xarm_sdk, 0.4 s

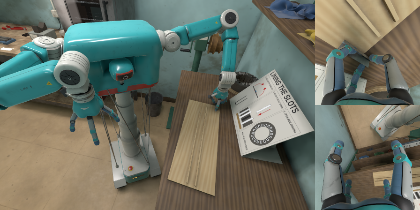R 401 -124 1185, 0 0 -100, 0 100 0, 126, tips 0 -73 123, 72 0 123, 0 72 123, -72 0 123. L 216 568 929, -11 12 -99, -58 -81 -4, 19, tips 0 15 122, 41 0 123, 0 -18 123, -101 0 104. Base. Camera 767 -35 1605, -66 24 -71, 31 95 3
right.set_servo_cartesian([401.2, -124.5, 1184.6, -179.9, -0.1, -180.0])
right.set_gripper_position(850)
right.move_thumb(0.0, -72.6, 123.2)
right.move_index(72.4, 0.0, 123.3)
right.move_middle(0.0, 72.4, 123.3)
right.move_ring(-72.4, 0.0, 123.3)
left.set_servo_cartesian([215.5, 568.0, 929.4, -177.8, 9.3, -35.4])
left.set_gripper_position(130)
left.move_thumb(0.0, 14.9, 122.2)
left.move_index(41.0, 0.0, 123.0)
left.move_middle(0.0, -17.7, 122.7)
left.move_ring(-101.1, 0.0, 103.7)
base.move(0.0, 0.0, 0.0)

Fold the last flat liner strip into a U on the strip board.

right.set_servo_cartesian([401.1, -124.1, 1184.6, -179.9, -0.2, -180.0])
right.move_thumb(0.0, -72.5, 123.2)
right.move_index(72.3, 0.0, 123.3)
right.move_middle(0.0, 72.3, 123.3)
right.move_ring(-72.3, 0.0, 123.3)
left.set_servo_cartesian([214.6, 568.8, 928.1, -177.8, 9.8, -35.4])
left.set_gripper_position(115)
left.move_thumb(0.0, 15.6, 122.6)
left.move_index(41.3, 0.0, 123.5)
left.move_middle(0.0, -15.6, 123.2)
left.move_ring(-100.8, 0.0, 103.9)
base.move(0.0, 0.1, 0.0)
